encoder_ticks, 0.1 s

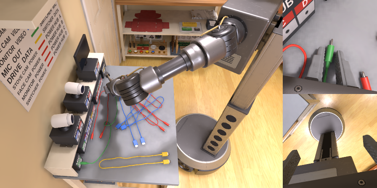R joints 142 23 -80 130 -74 54 -150, 294 -120 512, 0 0 -100, 0 -100 0, 110. L joints 64 61 -107 87 -8 -3 -102, 573 409 16, 56 -34 -76, -52 -86 0, 19. Torso joints 885. Base. Camera -53 916 924, 39 -50 -78, -80 -60 -1
3660,2309,1135,3529,1201,2667,339,110,2771,2740,825,3033,1959,2011,885,19,885,0,0,2048

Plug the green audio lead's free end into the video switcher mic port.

3659,2309,1135,3529,1201,2667,338,110,2771,2739,825,3030,1959,2013,885,0,885,0,0,2048
